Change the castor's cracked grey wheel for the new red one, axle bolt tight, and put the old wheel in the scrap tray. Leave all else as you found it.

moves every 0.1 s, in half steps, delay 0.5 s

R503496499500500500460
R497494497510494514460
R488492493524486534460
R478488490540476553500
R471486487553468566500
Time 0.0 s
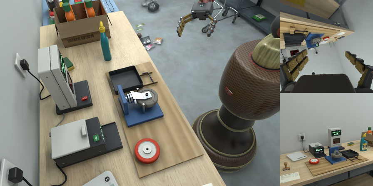C550 R557630448461537416584476451132e631519468

R467484486559462572500
R467484486560458575460
R466482488561454573460
R466484488562452569460
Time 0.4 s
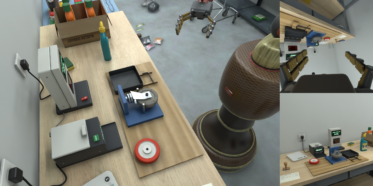C550 R554629447461542418591504459131e633518464

R465484490563450567460
R468484488562446565460
R466482488562442563460
R466482488564440559460
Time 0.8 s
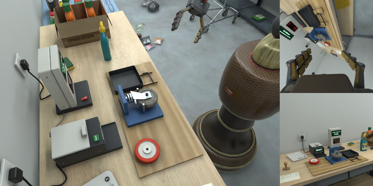C550 R546626444459555427578563503101e639516456

R466484488564438557460
R465482490565436555460
R465482490564434551468
R466482488564432547500
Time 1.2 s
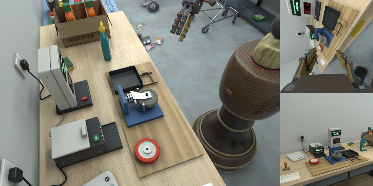C550 R538623442457566438527575561064e645516450

R466484488565430543500
R465484490566428541500
R465482490565426536500
R465482490566424535500
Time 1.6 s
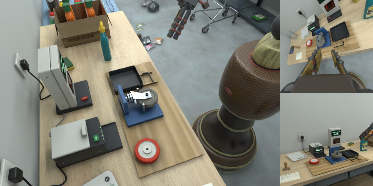C550 R529621439455575451465535587028e648516447

R466484488566424530500
R468484488565426526500
R472484490556434520500
R479488493544446514500
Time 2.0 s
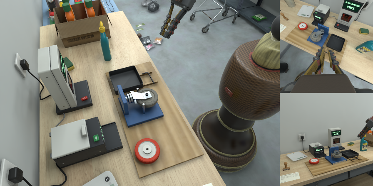C550 R521618437455582466420480557014e647517446

R486492497526468510500
R496494501511488504500
hold
R504496501
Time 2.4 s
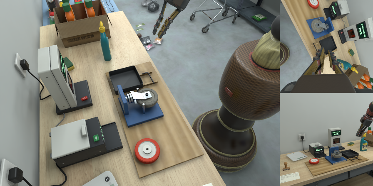C550 R514615434454586480413451490014e644517445

hold
hold
hold
R504496501
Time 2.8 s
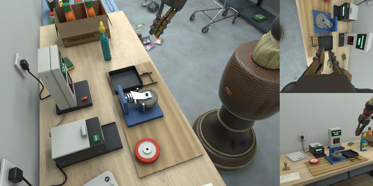C550 R512614433453587484418450471014e643517444

hold
hold
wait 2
R502500501
R504508501e496510501
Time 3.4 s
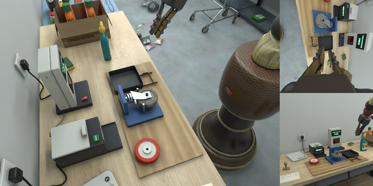C550 R512614434453587484418450472014e643517444

R504518501e496522501
R504530501e494534500
R502538501e494538500
R502546501e491540501
R502540501e494538500
R502536501e494538500
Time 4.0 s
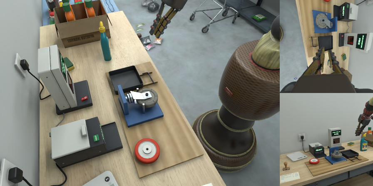C550 R512616434453587484418450472014e643519444

R502530501e496538501
R504534501e496538501
R502534501e496538501
R502534501e496538501
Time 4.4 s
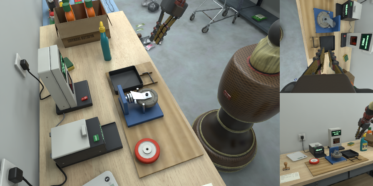C550 R512625434453587484418450472014e642528444

R502532501e496538501
R502532501e496536501
R502532501e496536501
R502532501e496536501
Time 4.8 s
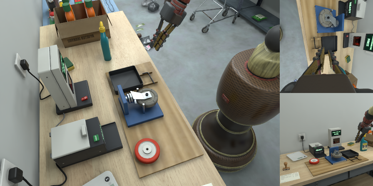C550 R512633434453587484418450472014e642536444

R502532501e496536501
R502530501e496536501
R504530501e496536501
R504532501e496536501
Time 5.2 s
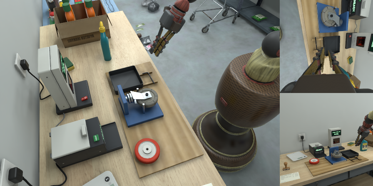C550 R512641433453587484418450472014e642544444

R502534501e494536500
R502532501e494536500
R502530501e496534501
R502528501e496534501
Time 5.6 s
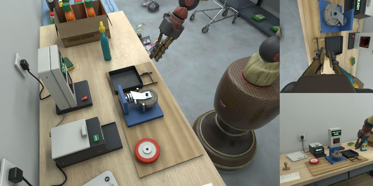C550 R512649433453587484418450472014e642552444

R502528501e496534501
R502526501e496534501
R502518501e498532499
R502508501e498520499
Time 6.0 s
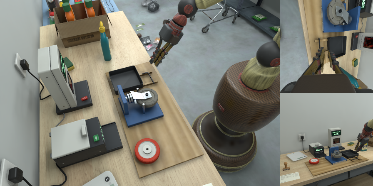C550 R512657433453587484418450472014e642559444

hold
hold
hold
hold
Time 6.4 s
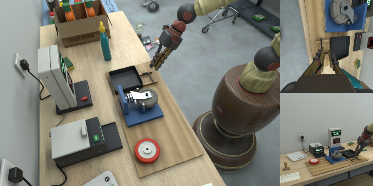C550 R512663433453587484418450472014e643566444

R504524501499498502500
R504548499
R501556498500498500500
R495546496
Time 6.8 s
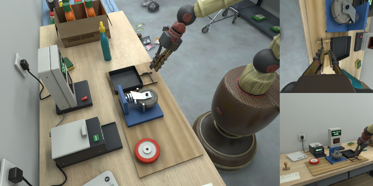C550 R512664433453587484418450472014e643567444

R497526497
hold
hold
R504496501
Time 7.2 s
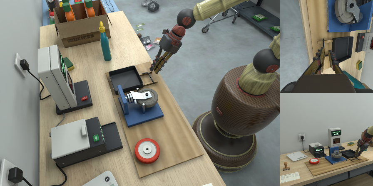C550 R512671433453586483419450471014e640569444

hold
R498502499
R496504499
R496506499
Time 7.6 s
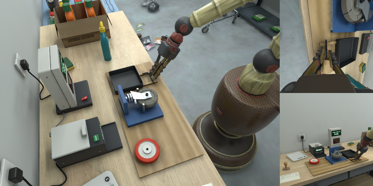C550 R511676433453586483419450470014e638569444

R496506501500502500500
R498504499
R498504499
R498504499
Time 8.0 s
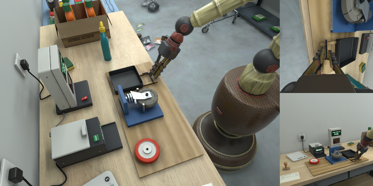C550 R511676432453587483419450471014e637570444

R496506499
R496506499
R498504499
R500500500
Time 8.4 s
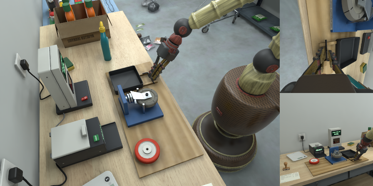C550 R510678432453587484418450471014e636570444

R502496501
hold
hold
hold
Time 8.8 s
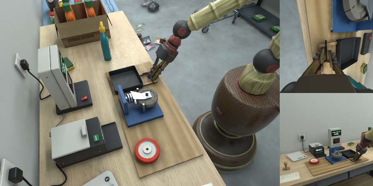C550 R509680432453587484418450471014e634571444

hold
hold
R502498501500500500486
hold
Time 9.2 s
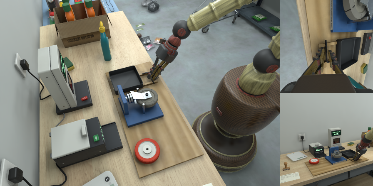C550 R509680432453587484418450471014e634571444

hold
hold
hold
hold
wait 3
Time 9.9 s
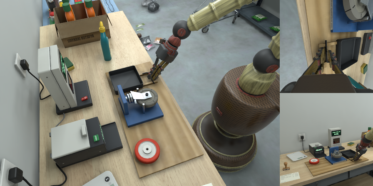C550 R509680432453587484418450471006e634571444

hold
hold
hold
R502472501497502501500
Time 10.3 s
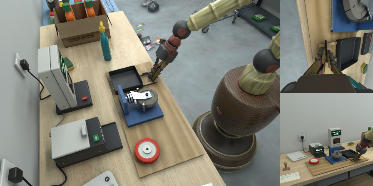C550 R509680432453587484418450471005e634571444

R501446498494506500500
R499432491480522497500
R496436482466540494500
R492442476454554492500
R491446471446560491500
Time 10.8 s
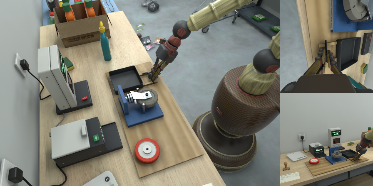C550 R509680432453587484418450471005e635570444

R491448471443560488500
R493448472442560485500
R491448471442560483500
R491450471441558481500
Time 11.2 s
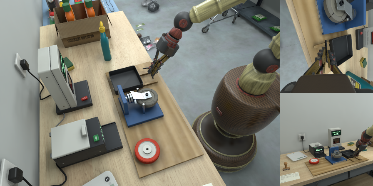C550 R508666429451584478414449500005e639568444

R490458469439556480500
R491464467438554478500
R490472464437552475500
R488476464437550473500
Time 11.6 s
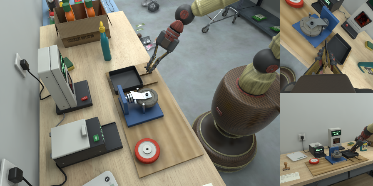C550 R506656423446578468423470557005e642566444

R488486462438548471500
R489492460436548471500
R487496459435546468500
R487498459435544468500
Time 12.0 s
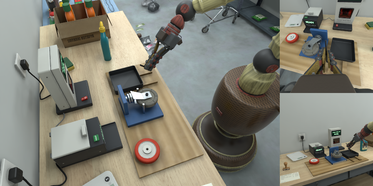C550 R503647415443570458454515587005e642565444

R486502461438540467500
R490508464443534469500
R492522474459524479500
R497532486477514487500
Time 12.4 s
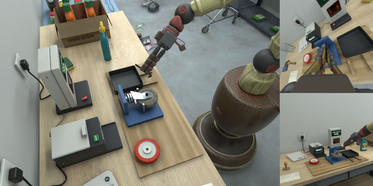C550 R500645406440561449495562579005e639565444

R501520496
R502504501498500499500
hold
R501496503500500500500
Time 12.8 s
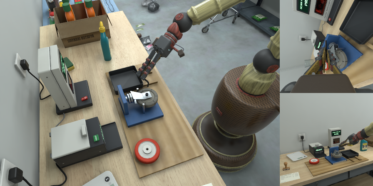C550 R497647398438552441532585542005e634567443

R501498503
R502502501
R502504501
R502504501497500501500
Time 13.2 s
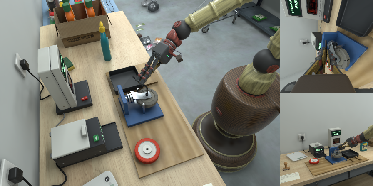C550 R496651397437550440536587534005e633568443

R501506503
R501506503
R502504501
R502506501
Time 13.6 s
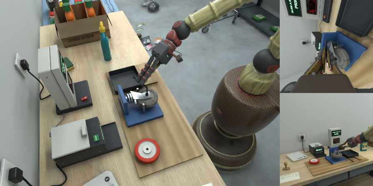C550 R496652397437550440536587534005e632568443

R502506501
R502496501
R502496501
hold
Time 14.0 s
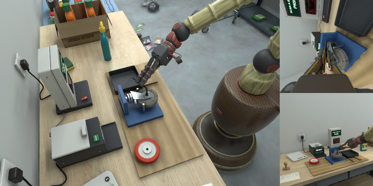C550 R496654397437549440536587533005e632569443

hold
hold
hold
hold
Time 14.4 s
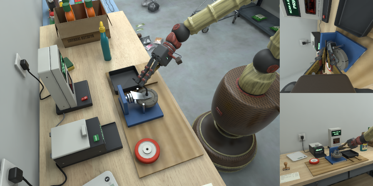C550 R496654397437549440536587533005e631569443

hold
R502498501500498500500
R502500501500496500500
R502502501500496500500
R502502501502494501500
R500502500502494501500
R500500500503494499500
R500500500502492501500
R500498500502492501500
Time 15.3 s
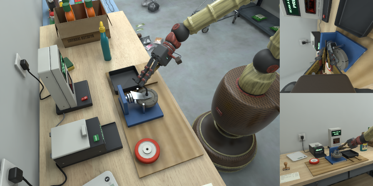C550 R496654397438549439535587534005e630569443

R502498501500494500500
R502498501500494500500
R500498500500494500500
R500500500500492500500
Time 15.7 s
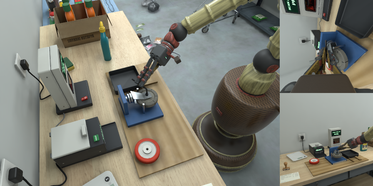C550 R496655396441549436534587536005e628570443

R502498501500492500500
R502498501
R504500501
hold
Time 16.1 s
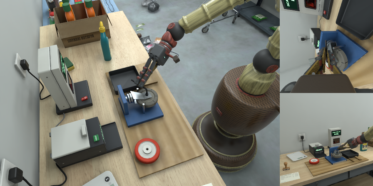C550 R495655396444549433532587537005e626570444

hold
R502500501502498501500
R502500501502496501500
R500498500502492501500
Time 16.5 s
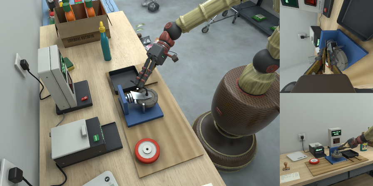C550 R495655396447549431531587538005e624571444

R501498498502488501500
R499500497500484500500
R497500497500480500500
R496498494499476502500
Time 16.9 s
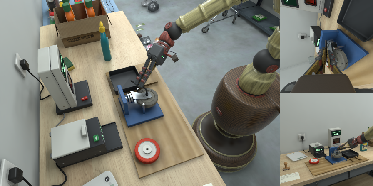C550 R495655396447549431530587539005e624571444

R495498492501472503500
R495500492501470503500
R495500490501470503500
R495498490501470504500
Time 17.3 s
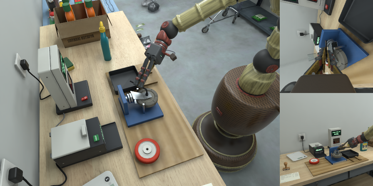C550 R494655395454549426527587541005e619572445

R498498489501468504500
R498498489501470504500
R498498489501470503500
R500498487501470503500
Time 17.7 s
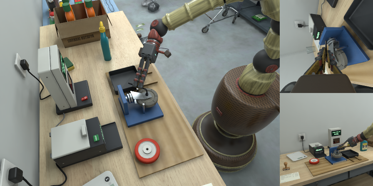C550 R493655394470550418519587546005e608576446

R500498487499470504500
R502496488499472504500
R502498490499476502500
R503498492499482502500
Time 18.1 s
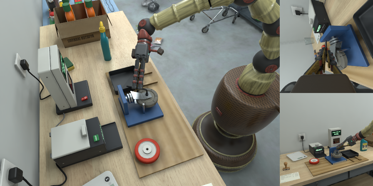C550 R492655391490550414508587549005e597582447

R504498495499490502500
hold
hold
hold
